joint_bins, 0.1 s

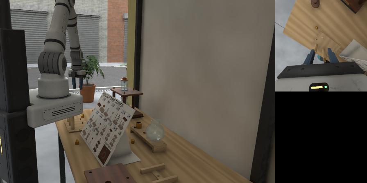R joints -35 27 128 -1 25 23, 394 228 966, 1 -1 -100, 22 -98 1, 45. Torso joints 599. Base. Camera -591 -984 1293, 79 57 -22, 59 -81 3

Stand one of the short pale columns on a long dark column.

121 131 133 129 121 134 104 128 128 128 128
